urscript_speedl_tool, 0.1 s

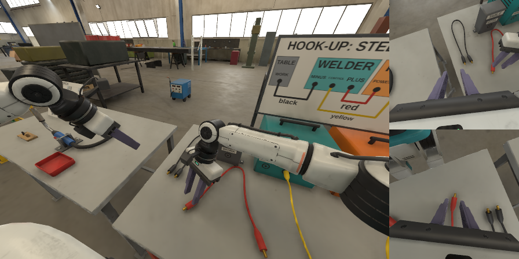R -11 454 248, -24 95 -18, -60 0 80, 36. L -224 298 351, 27 88 40, 82 0 -57, 40. Base. Head 26 35. Camera 528, 0 57 82, 100 0 0

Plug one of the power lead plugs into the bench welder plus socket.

speedl(in_tool([-0.002, -0.001, 0.010, 0.00, 0.00, 0.00]), a=5) # right
rq_move(183) # right
speedl(in_tool([0.000, 0.000, 0.000, 0.00, 0.00, 0.00]), a=5) # left
rq_move(175) # left
set_base([0.000, 0.000, 0.00])
set_head([0.00, 0.00])
